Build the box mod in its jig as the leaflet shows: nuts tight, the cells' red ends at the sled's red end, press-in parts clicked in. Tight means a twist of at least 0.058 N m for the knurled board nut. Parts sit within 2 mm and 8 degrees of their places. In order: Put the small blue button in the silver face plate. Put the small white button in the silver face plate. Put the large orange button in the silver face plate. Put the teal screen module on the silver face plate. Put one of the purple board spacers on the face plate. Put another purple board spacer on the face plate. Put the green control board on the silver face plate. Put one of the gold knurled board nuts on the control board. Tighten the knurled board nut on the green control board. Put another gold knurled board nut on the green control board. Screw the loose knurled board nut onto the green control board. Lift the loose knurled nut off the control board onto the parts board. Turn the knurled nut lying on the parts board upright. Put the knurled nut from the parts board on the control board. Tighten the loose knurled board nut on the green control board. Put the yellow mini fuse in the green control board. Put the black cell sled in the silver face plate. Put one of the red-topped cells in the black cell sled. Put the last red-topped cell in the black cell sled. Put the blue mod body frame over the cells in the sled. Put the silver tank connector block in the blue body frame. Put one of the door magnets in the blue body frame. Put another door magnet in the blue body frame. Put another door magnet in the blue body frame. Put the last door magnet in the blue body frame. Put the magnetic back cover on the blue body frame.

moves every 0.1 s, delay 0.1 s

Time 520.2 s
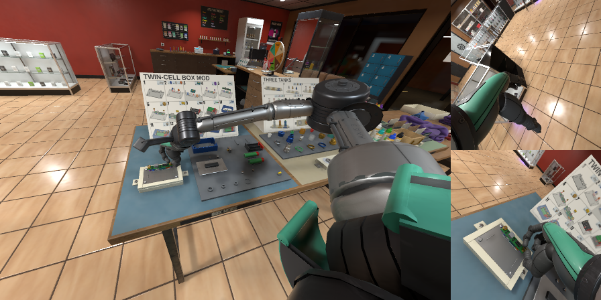C536 R460588347496600504438494578000t512537606i523555609m506544572r490541565l478540558e562521330 L366524246500600499595500470096t515512623i521394624m504394625r487393622l472396602e391525169 E460530

Rt506503498i497496497
Ri497496497
Rt505504497
hold
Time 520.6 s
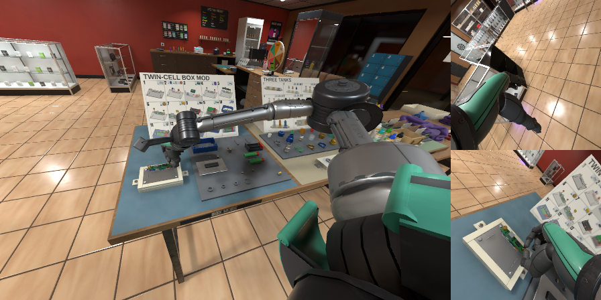C536 R460588347496600503438495578000t516536606i519555608m506544572r490541565l478540558e562521330 L366524246500600499595500470096t515512623i521394624m504394625r487393622l472396602e391525169 E460530

Rt502499500i500501500
Rt502498499i500504500
Rt501497499i500505500
Rt497498500i502504500
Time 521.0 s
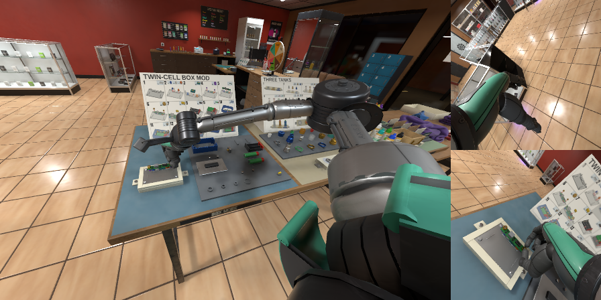C536 R460588347496600503438495578001t519535605i519558608m506544572r490541565l478540558e562521330 L365524246500600499595500470096t515512623i521394624m504394625r487393622l472396602e391525169 E460530

Rt493499500i506500500
Rt491501501i508497500
Rt492502500i507496500
Rt496503500i502496499
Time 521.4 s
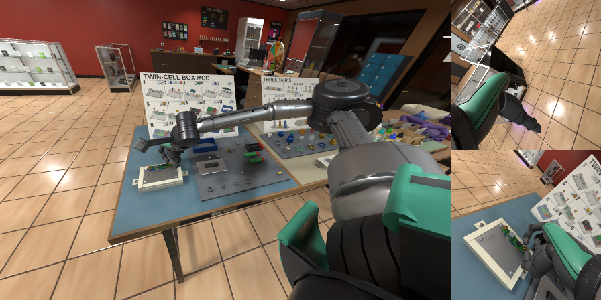C536 R460588347496600503438495578002t510535606i527558608m506544572r490541565l478540558e562521330 L366524246500600499595500470096t515512623i521394624m504394625r487393622l472396602e391525169 E460530

Rt502505499i498494499
Rt505507499i496493498
Rt505505499i496495499
hold
